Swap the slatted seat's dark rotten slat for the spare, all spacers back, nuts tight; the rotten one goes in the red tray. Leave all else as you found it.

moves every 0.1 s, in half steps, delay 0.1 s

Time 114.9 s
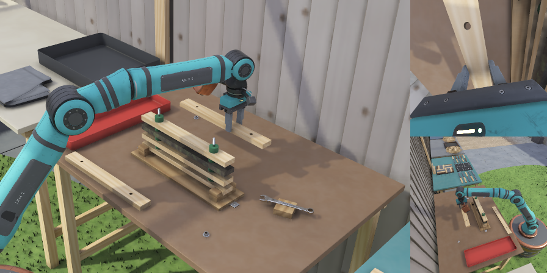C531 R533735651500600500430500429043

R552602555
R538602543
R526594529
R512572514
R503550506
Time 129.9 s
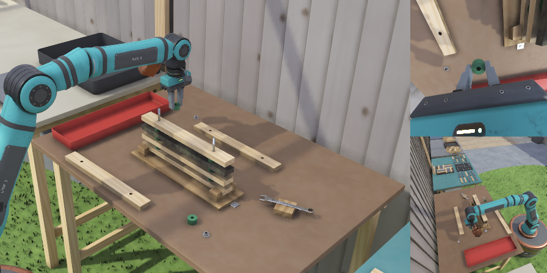C531 R479735692500600500430500429029

R523592594
R519592580
R512582559
R507566533
R502544516
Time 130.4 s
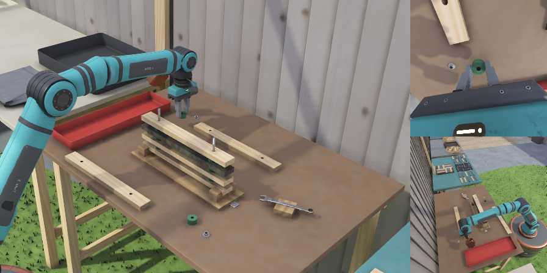C531 R484755711500600499430500429029

R499528504
R498516500
R498510498
R498506500
hold
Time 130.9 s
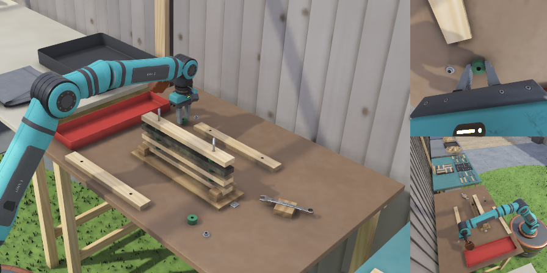C531 R485762713500600500430500429029

hold
hold
R498498498500500500518
hold
hold
hold
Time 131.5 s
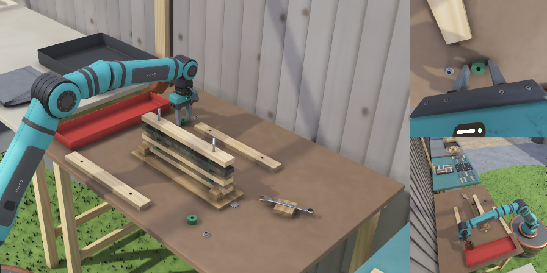C531 R485763713500600500430500429047

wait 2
R498480500
R498458498
R499426490
R501402476
R505388451
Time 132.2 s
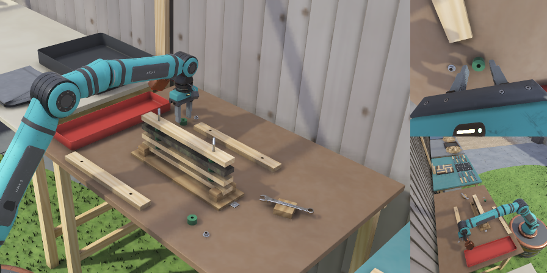C531 R485756712500600500430500429047

R510388426
R515398403
R516410387
R517426376
R516436371500500500515
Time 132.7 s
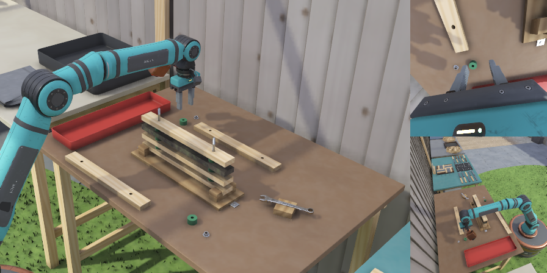C531 R487737698500600500430500429047

R518446366
R517452364
R519458362
R519462362
R519466360
